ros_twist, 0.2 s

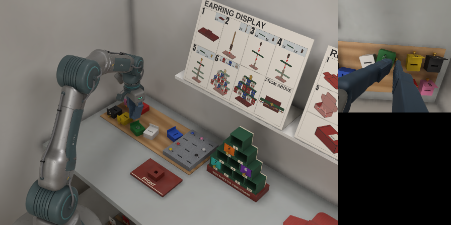R 566 205 74, -1 0 -100, 21 98 0, 8. Base. Camera -416 -935 1277, 57 54 -62, 69 -72 0

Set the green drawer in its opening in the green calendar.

twist: {linear: {x: 0.012, y: -0.006, z: 0.009}, angular: {x: -0.11, y: -0.20, z: -0.79}}
gripper: {position: 0.048}
cmd_vel: {linear: {x: 0.000, y: 0.000}, angular: {z: 0.00}}
